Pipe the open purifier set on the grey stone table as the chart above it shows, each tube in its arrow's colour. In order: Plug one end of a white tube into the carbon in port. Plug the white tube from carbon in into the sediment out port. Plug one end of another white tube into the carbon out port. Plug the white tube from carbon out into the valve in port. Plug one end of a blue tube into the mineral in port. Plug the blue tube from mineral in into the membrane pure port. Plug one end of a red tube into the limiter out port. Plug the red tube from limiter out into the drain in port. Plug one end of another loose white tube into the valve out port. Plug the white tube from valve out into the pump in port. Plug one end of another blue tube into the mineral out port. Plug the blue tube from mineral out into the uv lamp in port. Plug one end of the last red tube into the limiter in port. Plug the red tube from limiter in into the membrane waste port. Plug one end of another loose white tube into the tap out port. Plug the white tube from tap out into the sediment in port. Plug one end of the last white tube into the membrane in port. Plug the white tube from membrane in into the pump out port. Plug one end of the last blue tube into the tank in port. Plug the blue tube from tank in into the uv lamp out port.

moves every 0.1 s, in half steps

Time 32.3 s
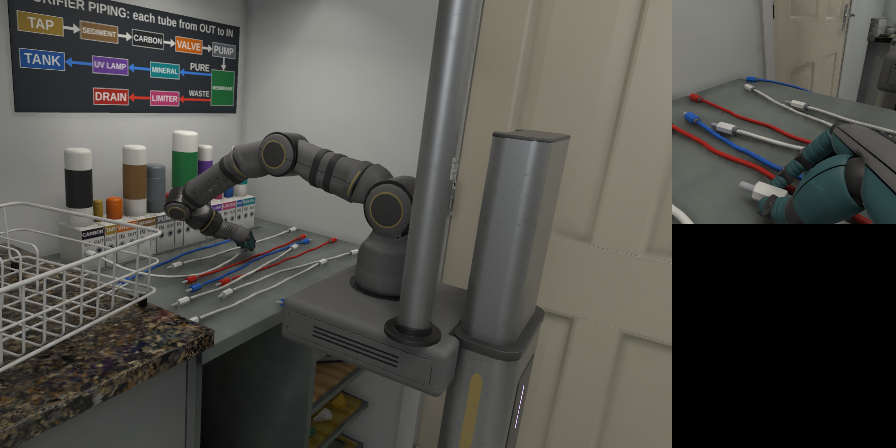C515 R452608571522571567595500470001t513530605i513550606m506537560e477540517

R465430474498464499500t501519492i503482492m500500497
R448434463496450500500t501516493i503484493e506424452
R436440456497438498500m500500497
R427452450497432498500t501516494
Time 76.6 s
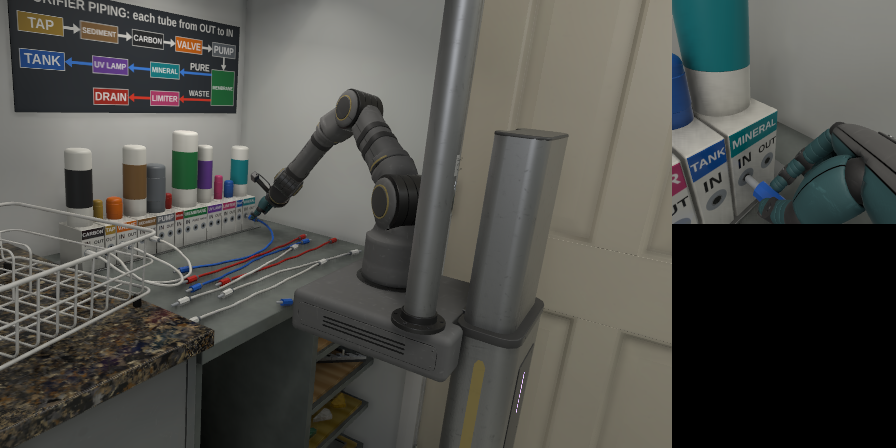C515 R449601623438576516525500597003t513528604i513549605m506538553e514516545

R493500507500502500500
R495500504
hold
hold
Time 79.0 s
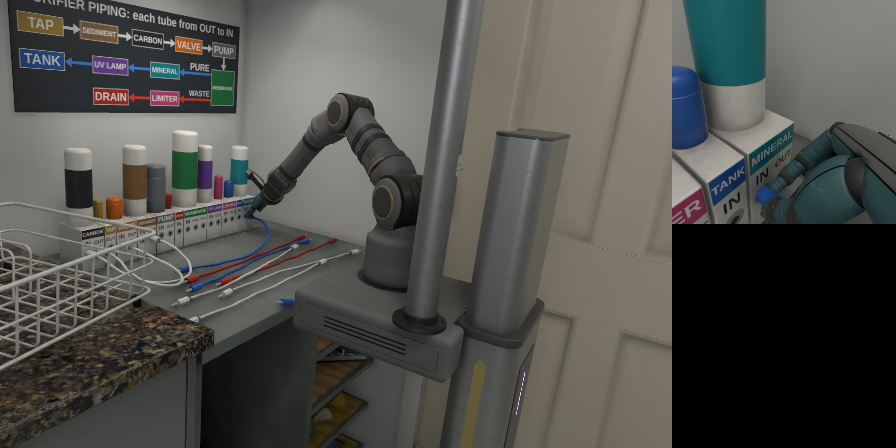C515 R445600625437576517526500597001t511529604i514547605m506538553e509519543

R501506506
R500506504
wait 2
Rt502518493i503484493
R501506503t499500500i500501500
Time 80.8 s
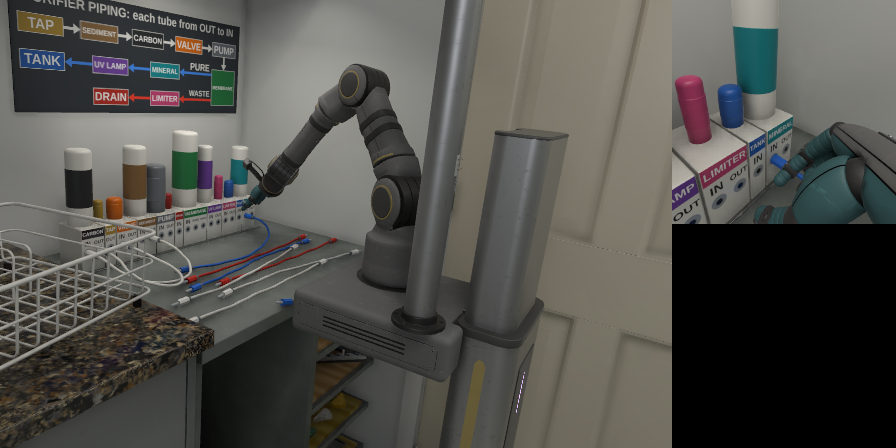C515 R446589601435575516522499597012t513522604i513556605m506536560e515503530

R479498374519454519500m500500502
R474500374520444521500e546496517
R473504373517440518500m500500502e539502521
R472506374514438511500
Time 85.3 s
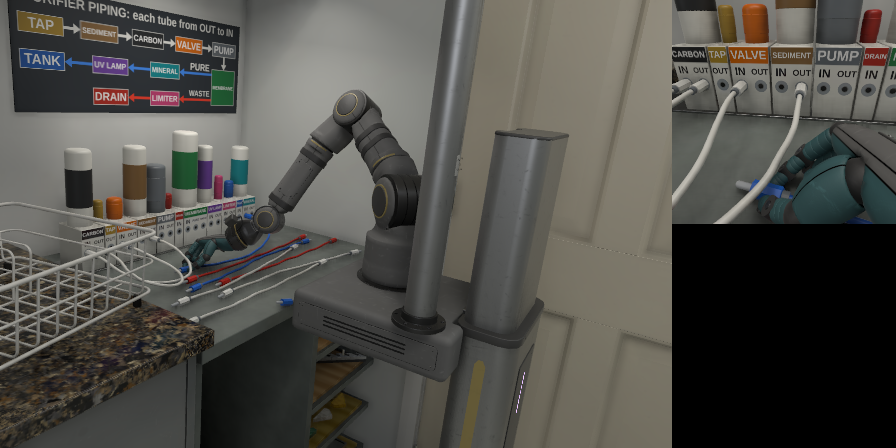C515 R425612534451570449428500569001t515529603i515550604m506536556e513518545

R518494520t502528485i504473484
R527490528
R534478537500504500500t502521490i504478489m500501498
R535466543500510500500t501514495i502485494
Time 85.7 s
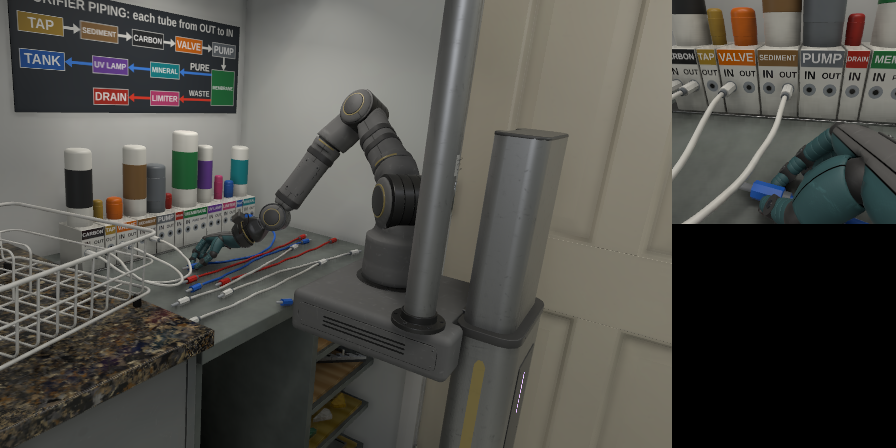C515 R428611539451570449428500570001t514530603i514550604m506537554e518517547

R527452547502522501500t501509497i502489496
R517440548502536504500m500501499
R506438551502552504500t501511496
R502442558502562504500t501514496i502487496
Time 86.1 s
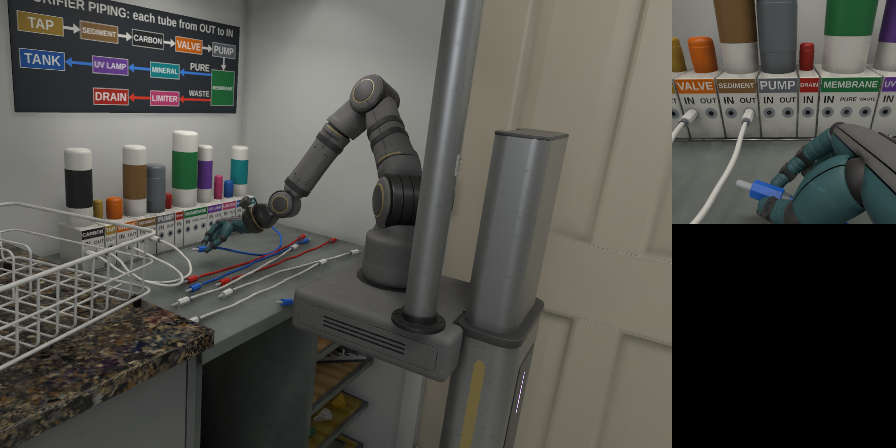C515 R432602547441570460443499582003t514528603i514550604m506538552e521508539

R500450566502570504500t501516495i502485495
R496456571501572503500t501519493i502482493m500500501
R494466574500574500500t502522491i503478490
R491476576498574499500t503525488i505476487
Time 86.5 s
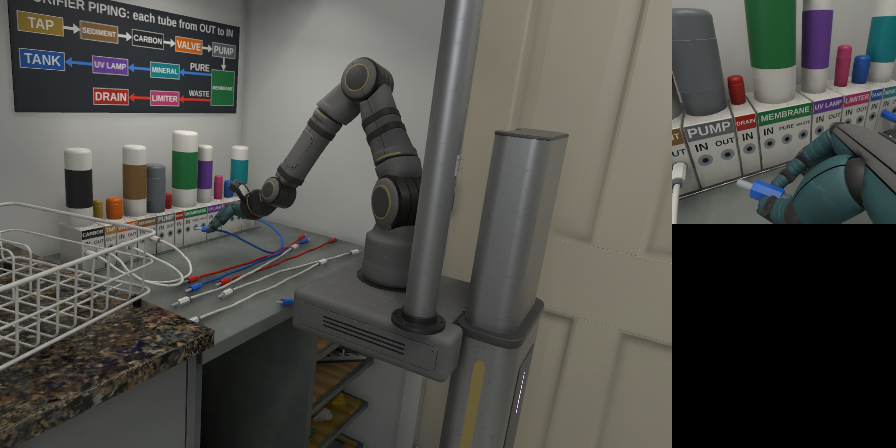C515 R431594560429569488481498598003t514529604i513550605m506538552e515501527

R487492579496574495500t503528486i506473485
R484506575495574492500t503531483i506471483
R479522565495572490500e432542503
R477534549495568490500
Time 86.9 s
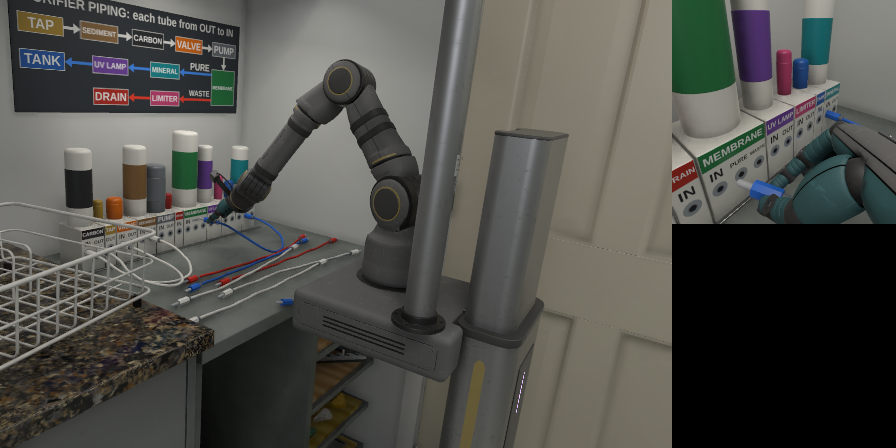C515 R429593574432571517524500597002t514530604i513550604m506538553e505504523

R478542531495558490500
R482540517496544491500
R488530509497528493500t503527486i505473485
R494520506t502520491i504479490m500500499
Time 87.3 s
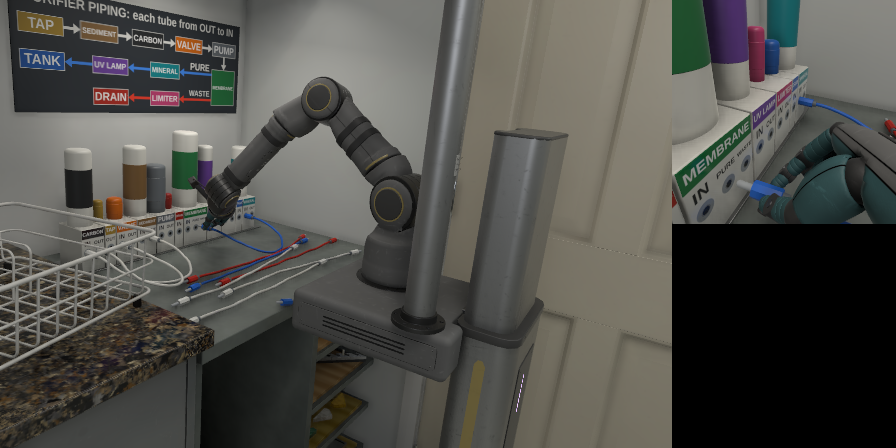C515 R425600579443575533551500586002t514530604i514550604m506538553e496513526

Rt501513495i502487495
R501504503500502500500
hold
hold
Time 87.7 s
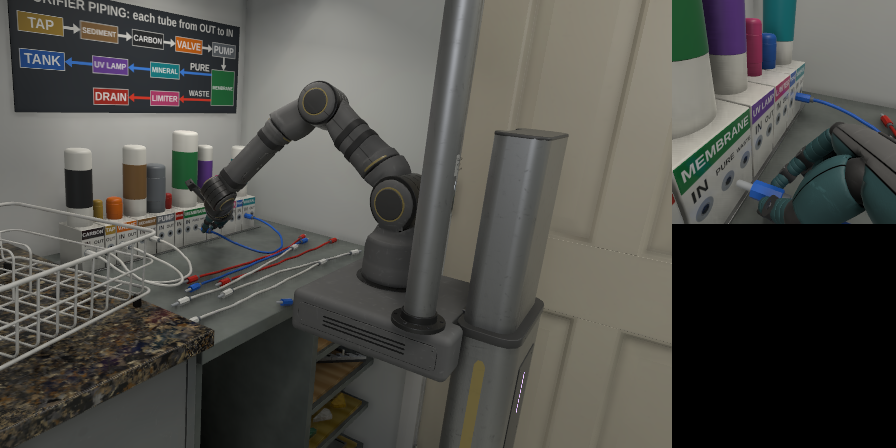C515 R425602579445576535553500585003t514529604i513550605m506538552e494514526

hold
R496500502
R492500505
R488500504
R487500506
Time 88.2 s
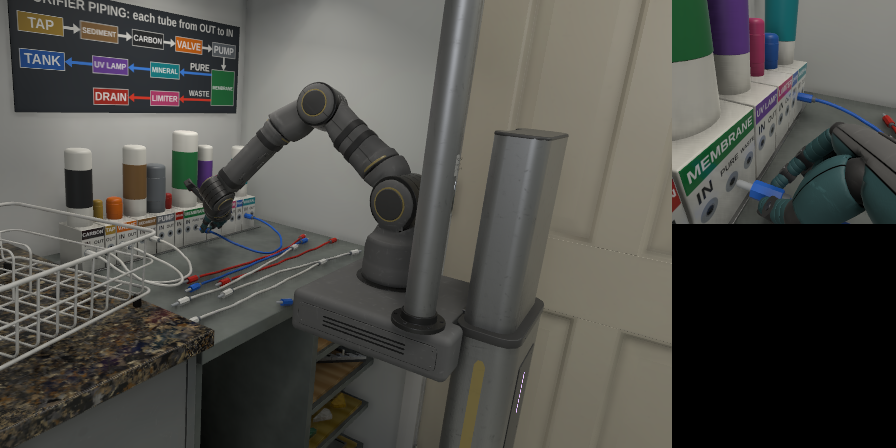C515 R424602580445576535553500585003t514529604i513550605m506538552e494515526

R490500505
R491500506
hold
hold
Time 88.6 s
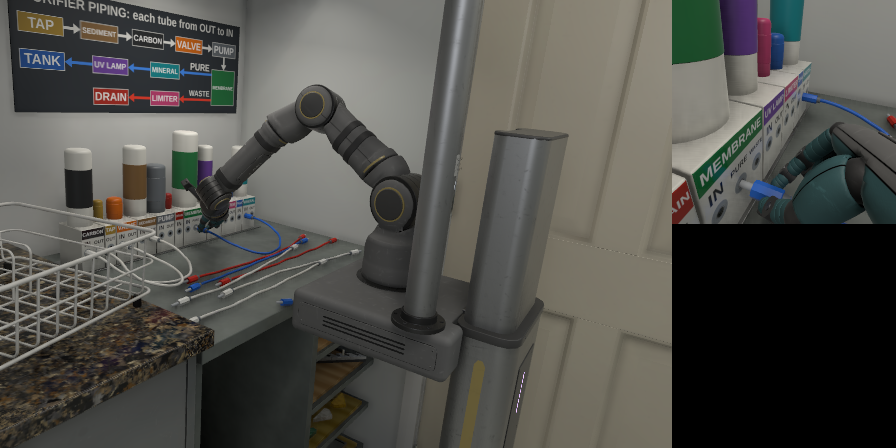C515 R422602580445576535553500585003t514529604i513550605m506538552e493516527

R499498502
hold
hold
hold
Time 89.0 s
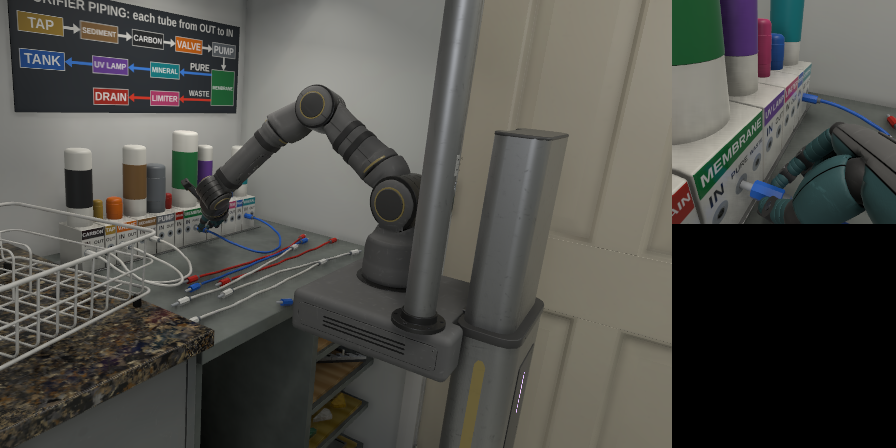C515 R422602580445576535553500585003t514529604i513550605m506538552e493516527

Rt502517494i503484493m500500501
R499500502t503521491i504480490
R495500504t503524489i504476488
R491500506t503526488i504475487
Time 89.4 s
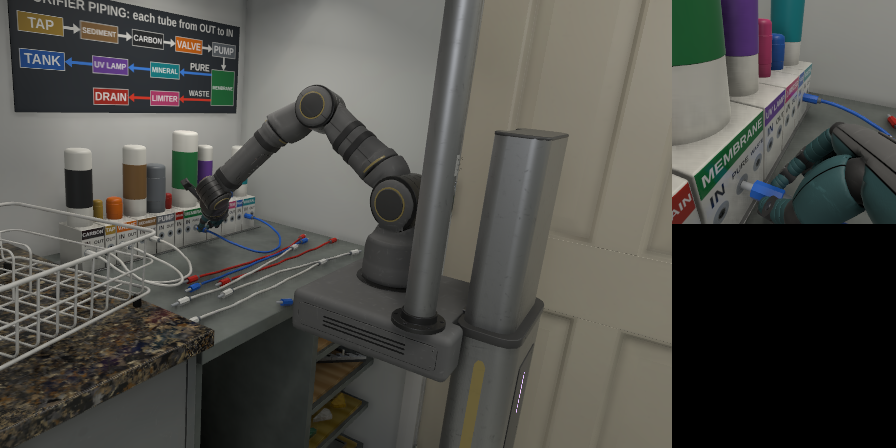C515 R422602581445576535553500585002t514529604i513549604m506538553e493516527

R488500509500498500500t503524489i504477489
R483500508t504527486i505474486
R480502506t505530484i506471483
R477500502499498502500
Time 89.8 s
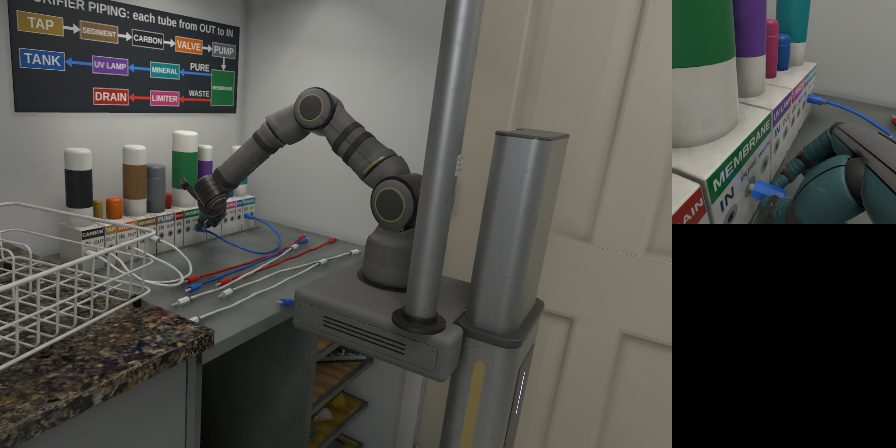C515 R420602581445576534553500585002t513530603i513550604m506538553e492518527

R475500503501496503500
R473502502
R470502503
R472502499499496502500
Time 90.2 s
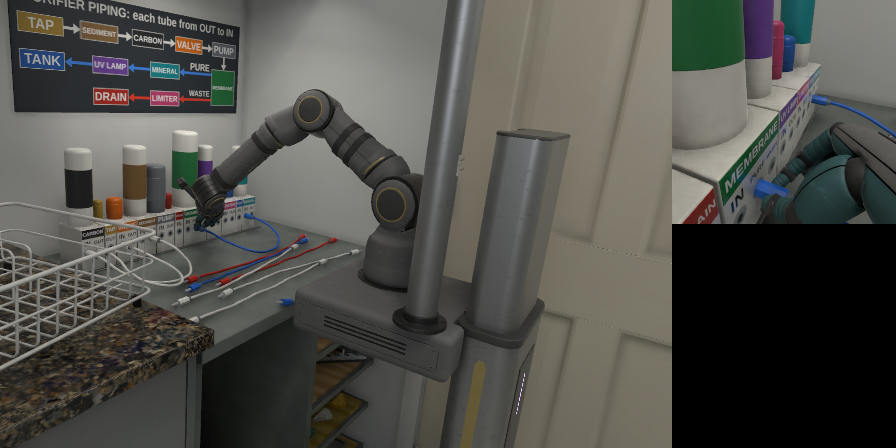C515 R419601582444575534552500585001t512532603i513552605m506538553e492519527

R469502500t504528485
R469502500
R469502500501496503500
R472502499
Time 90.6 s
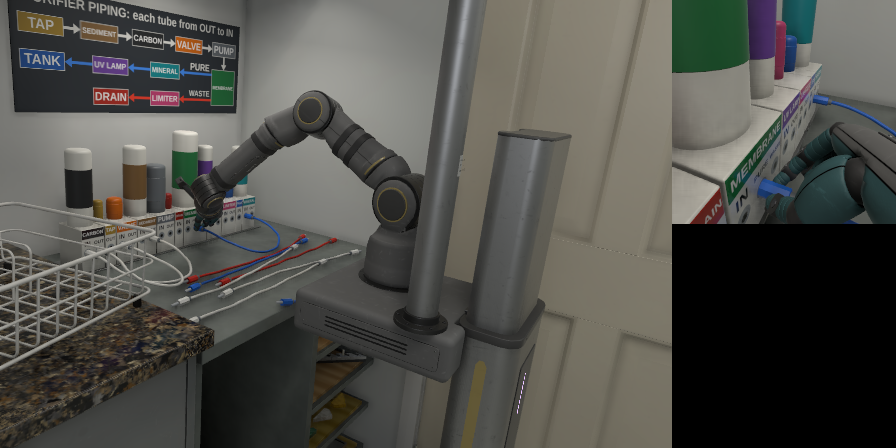C515 R418601582444575534552500585000t510534602i513554605m506538553e491520528

R478502501
R485502502500496500500
R491502504500498500500
R497502505
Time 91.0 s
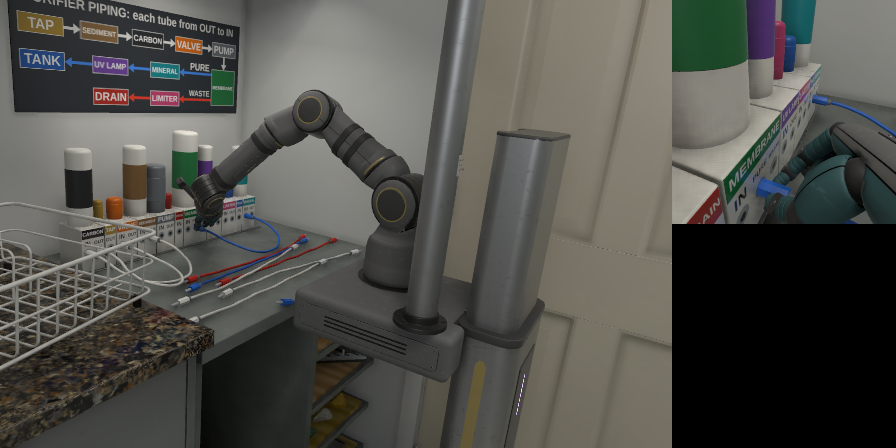C515 R419601582444575534552500585000t511534602i513553605m506538553e491519527

R500502507500500500500
R503502507
hold
R500502507t504528484i506469483
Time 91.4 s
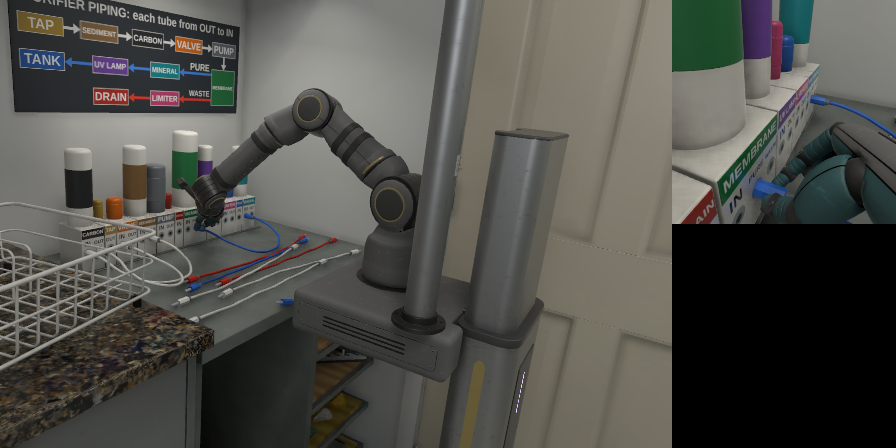C515 R419601582444575535553500585001t513532603i513551605m506538553e492518527

hold
R499502506
hold
R499502506498500499500t502521491i503480491
R500502504t500505499i500495499
Rt500499500i499501500
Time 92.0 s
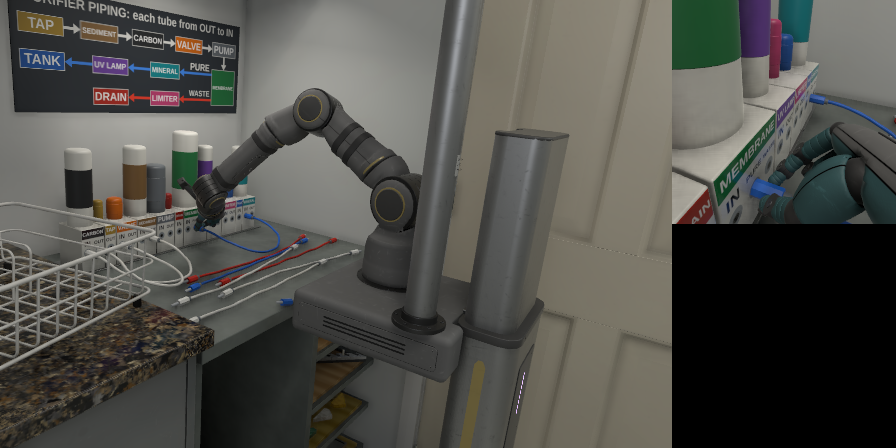C515 R420602582445576534553500585003t514530604i516551605m506538553e492518528

Rt499499500i498502500
R500500504t499499499i499502500
R503494502t500499499i500502500
R509484501t500499500i499502500
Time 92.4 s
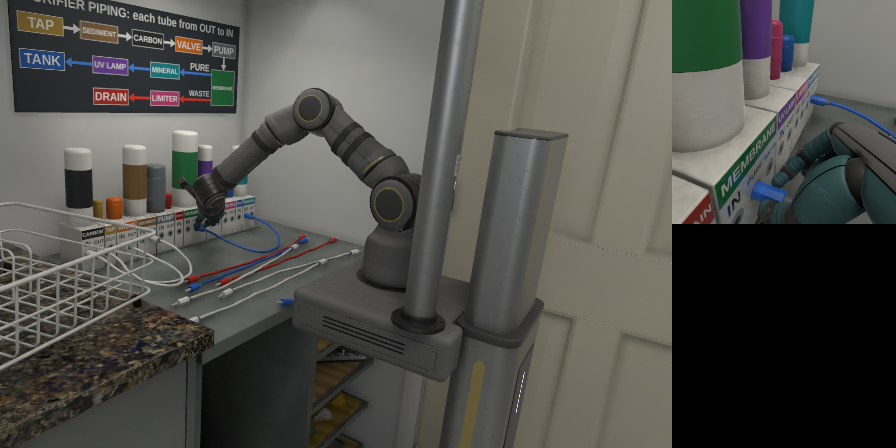C515 R420601582445576534553500585006t513527603i514554605m506538553e492518528

R520468498500506500500t500499500i499501500
R539454498502516501500i500499500
R561450504502530501500t500497500i500499500m500499503
R579454513503544499500t500497501i500501500m500499506
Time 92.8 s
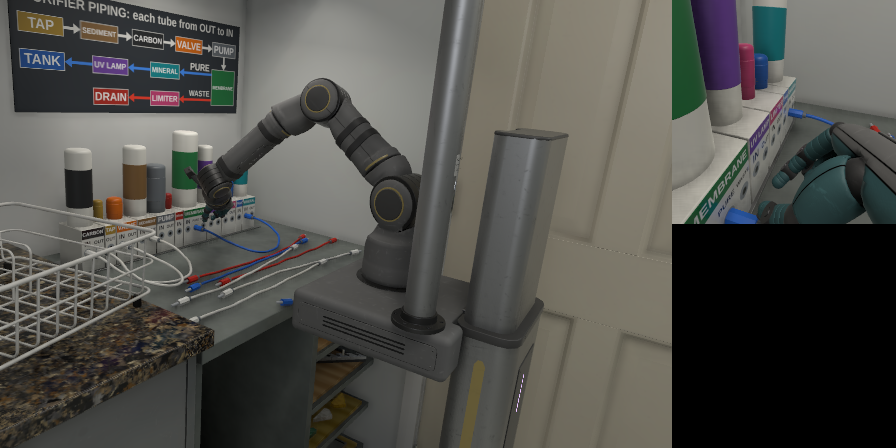C515 R425595582447575539559500581007t513526603i513554605m506538553e496513526

R594464523503558499500t500497501m500498506
R600474529504568500500t500498501m500498504
R603484535504572500500m499499503
R601492539504574500500
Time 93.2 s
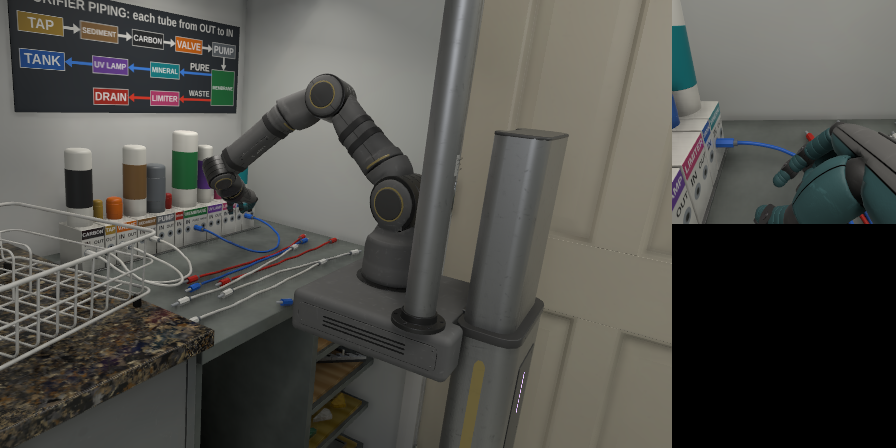C515 R445589588467574559587499549010t512523604i513555605m505535560e498510525

R601498541504574500500
R600502543504574500500m500501502
R599506545502574501500
R597510545502574501500
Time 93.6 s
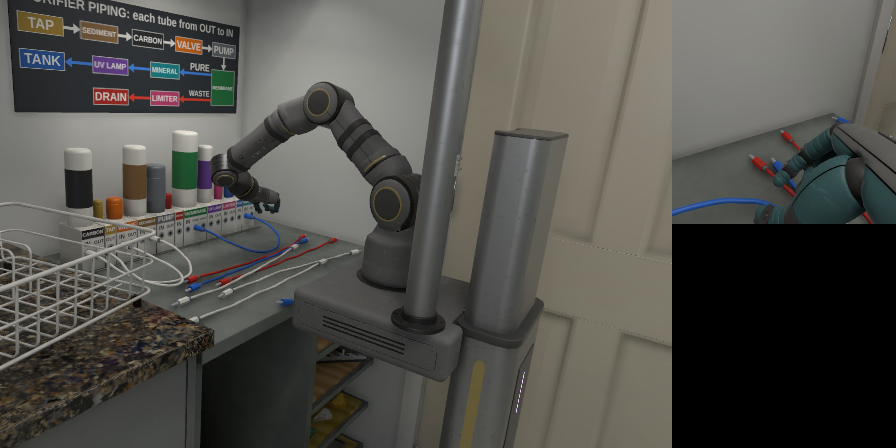C515 R463590596496573569600499507011t512523605i513556605m505536562e497514530

R592514545504570500500
R583518541504566500500
R568520535503554499500
R553520528502542501500
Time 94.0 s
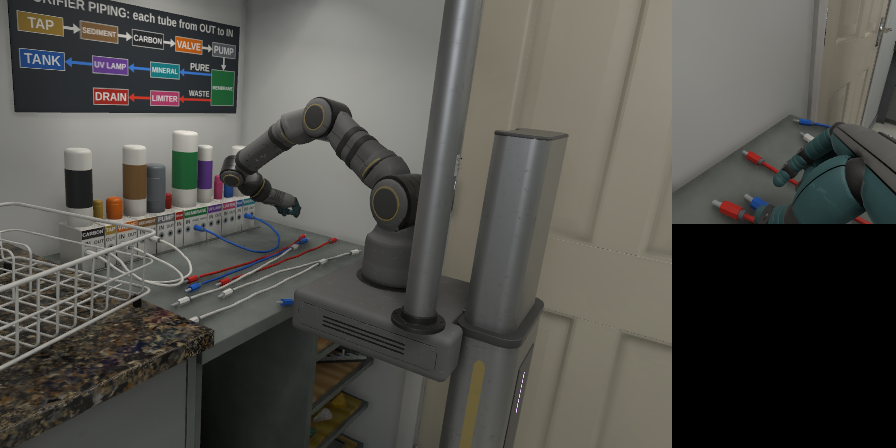C515 R478593602521571567595500470011t512523605i513556605m505536562e497522537

R533518518502524501500
R518514509502512501500
hold
hold
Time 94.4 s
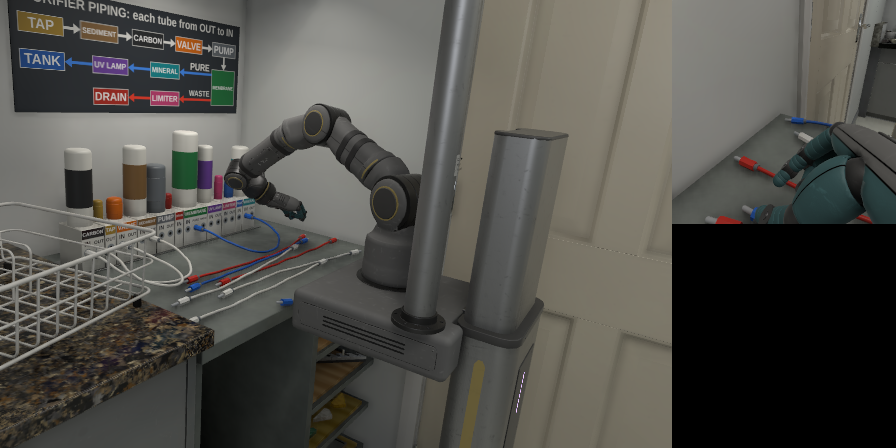C515 R481595604526571566593501462011t512523605i513556605m505536562e497525539

hold
R503514511498498499500
R508530521498494499500
R514548534500492500500
R517558541500490500500
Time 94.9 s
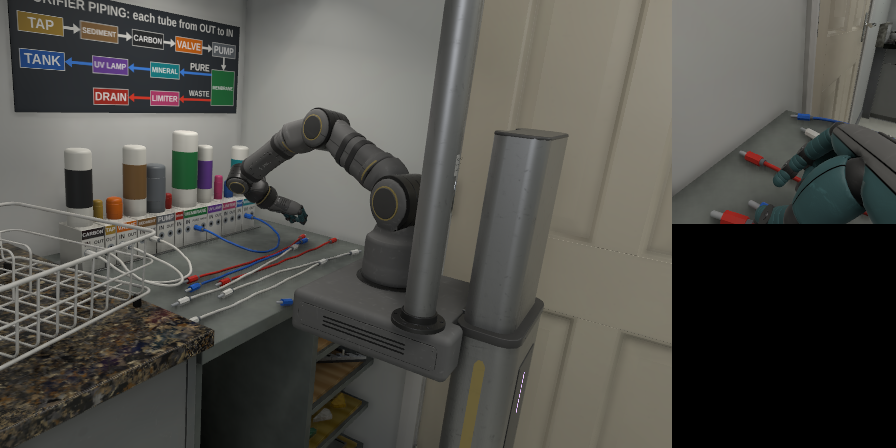C515 R482599607525571566593500464011t512523605i513556605m505536562e497528541

R517560541500490500500
R514558539500492500500
R510546530500494500500
R507532519
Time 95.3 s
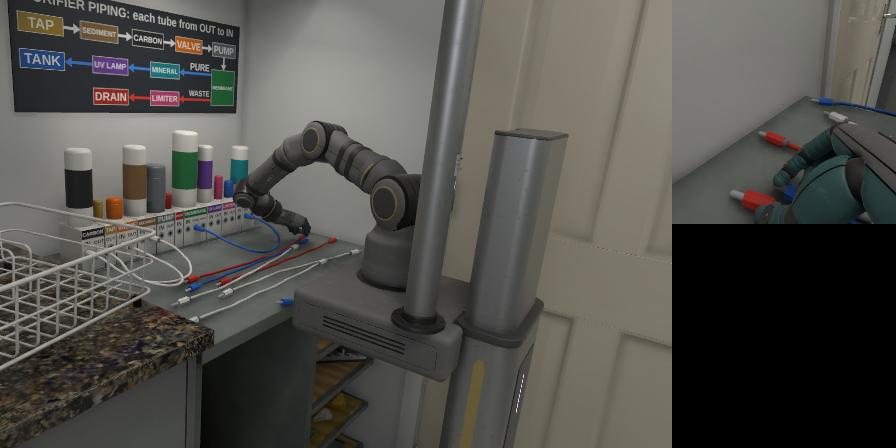C515 R484609614522571567595500469011t512523605i513556605m505536562e496536544

R505522510
R503514507i499501500
R501510506
R501506503
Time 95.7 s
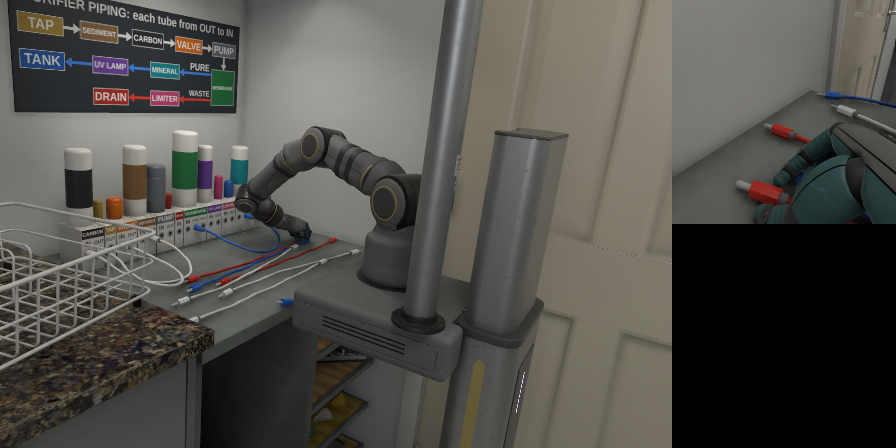C515 R485612615522571567595500470010t513523604i513556605m505536562e496538545

Rt499499500m500500501
hold
Ri500501501
Rt499502500i500499500
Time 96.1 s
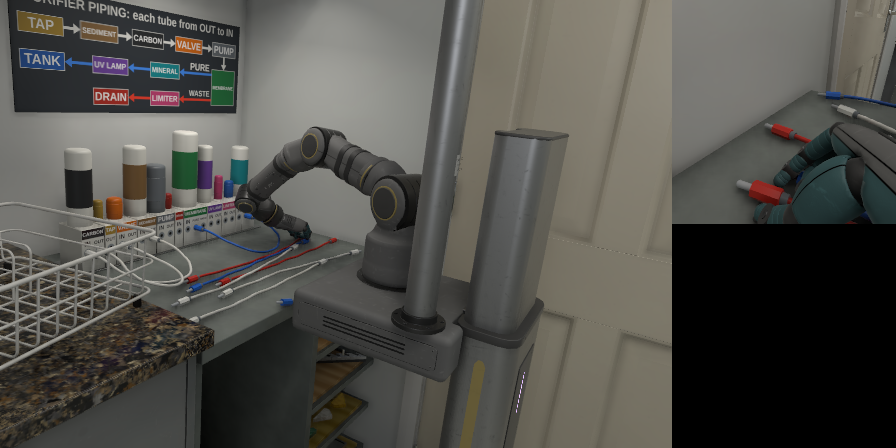C515 R485612615522571567595500470010t514523604i513556605m505536562e496538545

R501506503t499504500i500496500
Ri500495500
Rt499505500
Rt499505500i500495500
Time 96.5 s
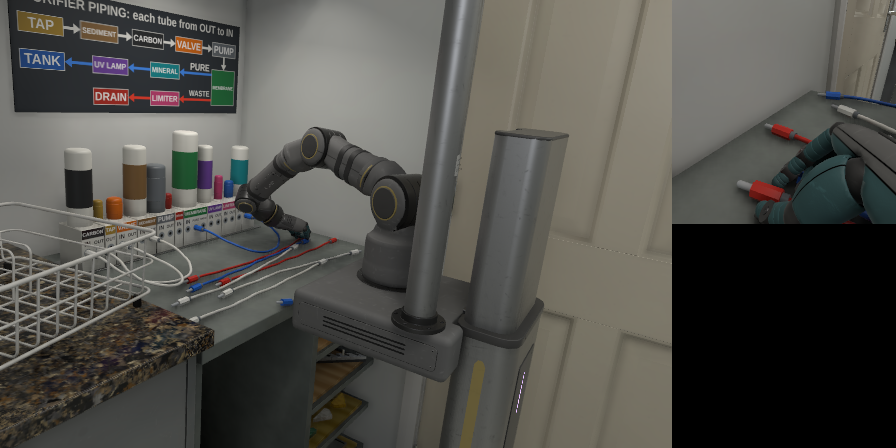C515 R485612615522571567595500469006t514526605i513553606m505536562e496538545

R501500503t499505500i501494500
R500492500t499500500i500495500
R497474501500494500500t500513495i502486495m500500499
R492456498500488500500t502525489i504476488m500500497
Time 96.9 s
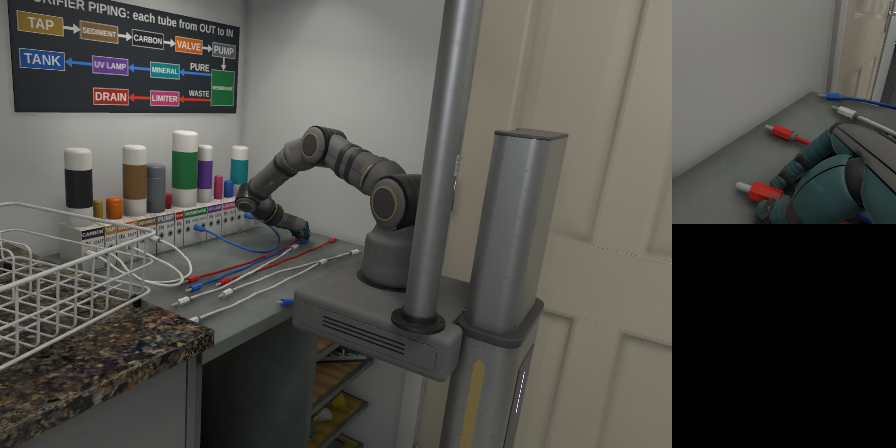C515 R485612615522571567595499470005t513527605i513551606m505536563e497537545

R481440493498474499500t502524490i504479490
R470432488498462499500t502517494i503486494m500500497
R454434483496448500500i502486494m500500497
R442440480496440500500t503520492i502482492
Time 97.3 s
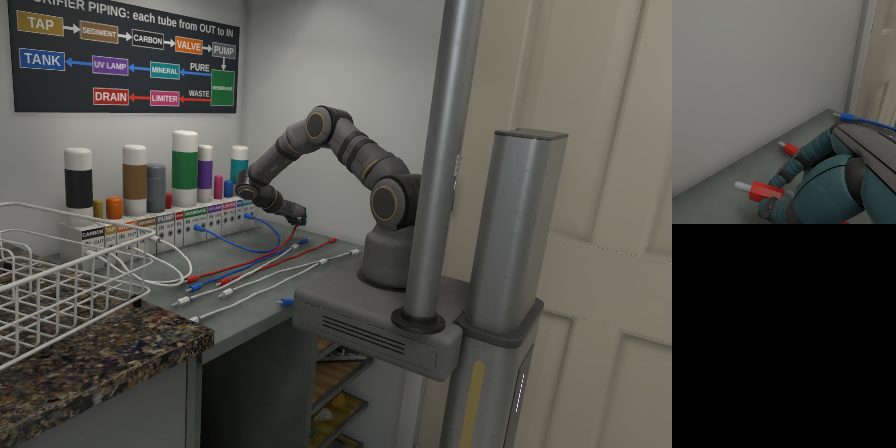C515 R480600614508572569599499490002t513529604i515550606m505536559e499524540

R431452479496434500500t503523490i502478489m500500497
R427462478497432498500t503520492i502482492
R423472481497432498500t503518493i502483493m500500497
R419482483497432498500t503516494i501485494
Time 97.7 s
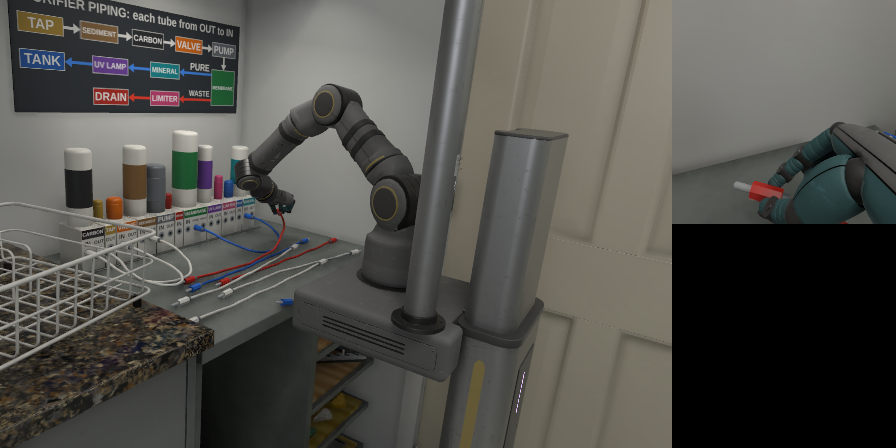C515 R467593610481573565595498530002t513529604i515550605m505536556e502514534

R417494486496432500500m500500498
R417508489496432500500m500501498
R425522496496434500500t504519492i503482492
R435534502496436500500t504523490i503478490
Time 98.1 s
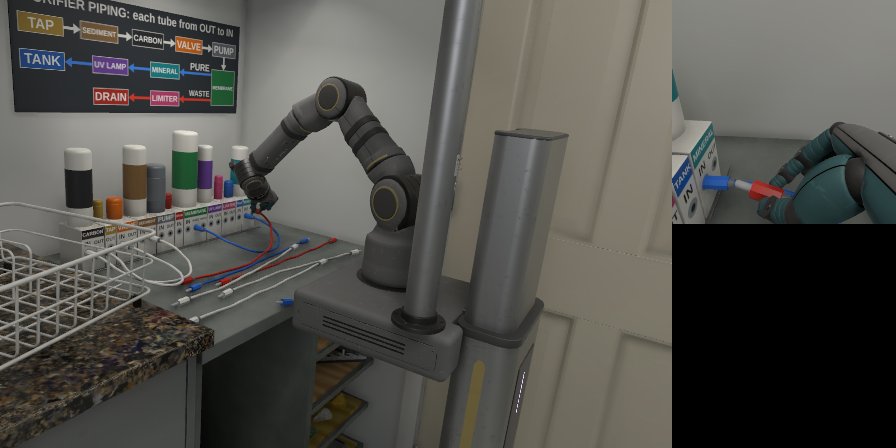C515 R451594608458575551576499565002t514529604i515550606m505537553e503511532

R454540507497446498500t504526488i503475487
R469540509498458499500t505528486i501472484
R483532508498474499500t506531484i504470482
R491522506499486502500t506530484i506471484
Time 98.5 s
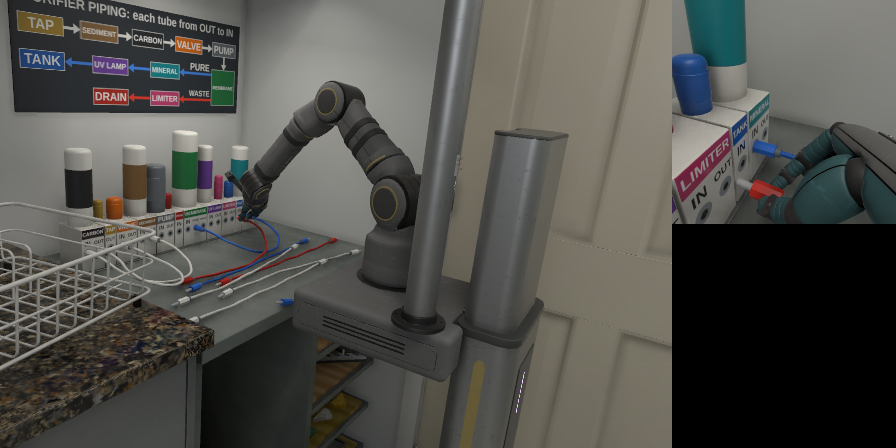C515 R444600608446576536555499583002t515529604i513549605m505537553e503513534

Rt503523489i504478489m500501499
R499504502t501516494i503485494
R500500500500500500500t499514495i503486494
Rt498514495i502485494
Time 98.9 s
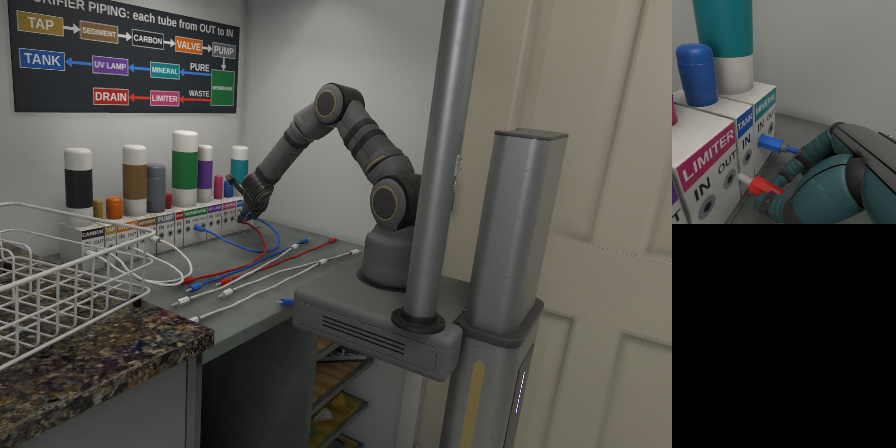C515 R444602608445576535553500585003t517529604i514550605m505538552e503514535

hold
R499500502500498500500
R498500503500494500500
R498500503500488500500
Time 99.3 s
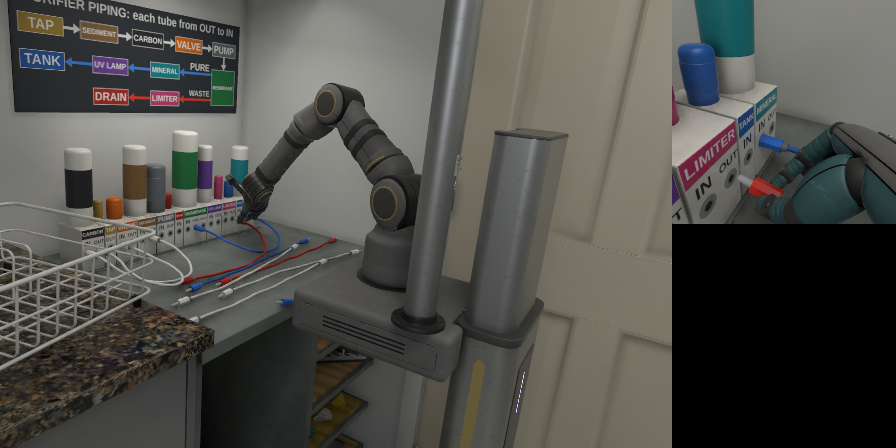C515 R443602608445576534553500585003t516529604i514550605m505538552e503514535

R495500504500484500500
R492500505500484500500
R491502506
R491500506
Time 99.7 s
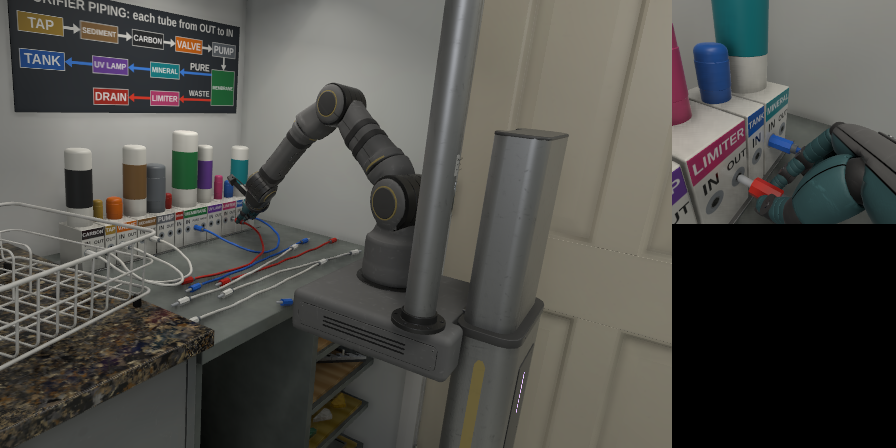C515 R442602609442576530545499589003t516529604i514550605m505538552e503514536

R495500504
hold
hold
R498498503500498500500
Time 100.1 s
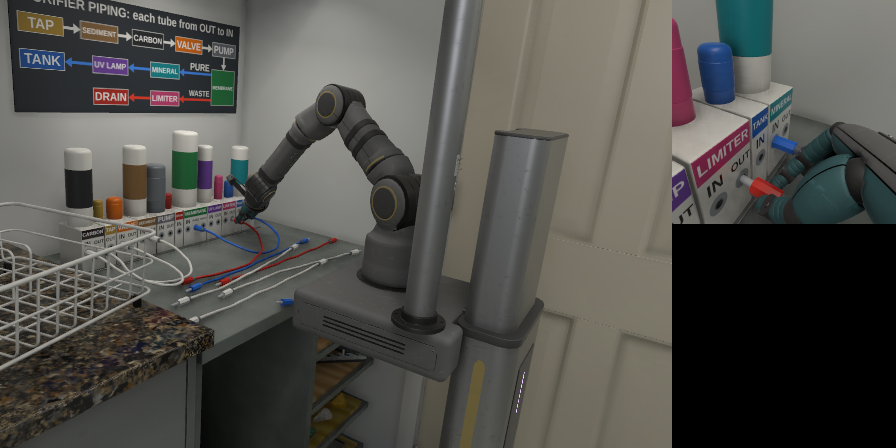C515 R441602610442576529544500590003t516529604i514550605m505538552e503515536

R495498509500496500500
R489498510
R485498509
R480500506499498502500t500519493i503481492
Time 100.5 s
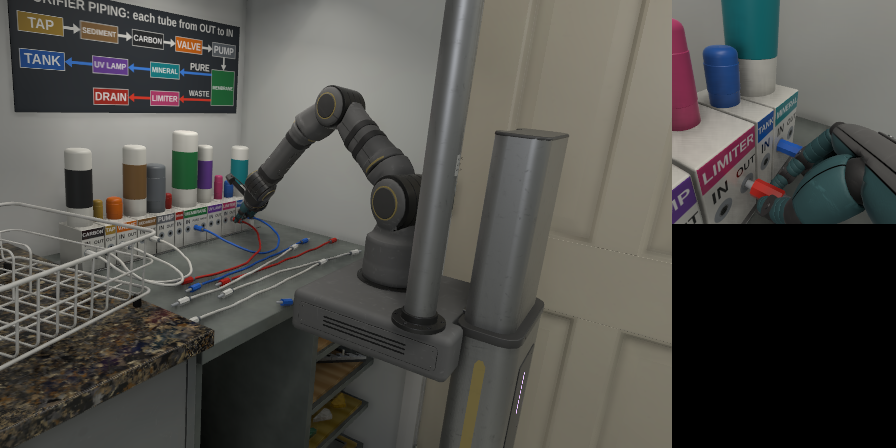C515 R440602611442576528543500590003t515529604i513550605m505538552e503515536

R477502502t501522491i504478490
R476502501499496502500t502525488i504475487
R471502498t503528486i504472485
R468502499t505531484i507469482
